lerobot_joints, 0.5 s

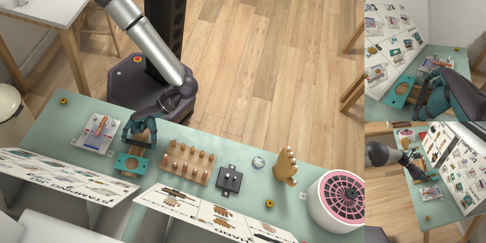R joints -31 93 54 65 58 -86 6, 523 439 34, 57 30 -77, 46 -89 0, 58, tips 15 -3 125, 15 95 125, 7 44 64, -10 41 57, -21 41 52. Torso joints 747. Base. Camera 848 812 942, -45 -30 -84, -64 76 7
{"j1.pos": -31.4, "j2.pos": 93.5, "j3.pos": 53.7, "j4.pos": 65.0, "j5.pos": 57.8, "j6.pos": -86.5, "j7.pos": 6.0, "grip.pos": 60, "thumb_x.pos": 14.9, "thumb_y.pos": -3.1, "thumb_z.pos": 124.6, "index_x.pos": 14.8, "index_y.pos": 94.6, "index_z.pos": 125.5, "middle_x.pos": 6.9, "middle_y.pos": 44.2, "middle_z.pos": 63.5, "ring_x.pos": -10.2, "ring_y.pos": 41.1, "ring_z.pos": 57.0, "little_x.pos": -21.4, "little_y.pos": 40.7, "little_z.pos": 51.6, "t1.pos": 747.0, "forward.pos": 0.0, "left.pos": 0.0, "turn_left.pos": 0.0}

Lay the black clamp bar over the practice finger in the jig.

{"j1.pos": -20.0, "j2.pos": 85.5, "j3.pos": 55.0, "j4.pos": 82.4, "j5.pos": 58.4, "j6.pos": -90.4, "j7.pos": 9.5, "grip.pos": 45, "thumb_x.pos": 15.7, "thumb_y.pos": 12.2, "thumb_z.pos": 126.3, "index_x.pos": 15.4, "index_y.pos": 79.5, "index_z.pos": 126.6, "middle_x.pos": 6.7, "middle_y.pos": 45.0, "middle_z.pos": 62.2, "ring_x.pos": -10.0, "ring_y.pos": 43.5, "ring_z.pos": 55.5, "little_x.pos": -21.2, "little_y.pos": 41.5, "little_z.pos": 50.9, "t1.pos": 749.0, "forward.pos": 0.0, "left.pos": 0.0, "turn_left.pos": 0.0}
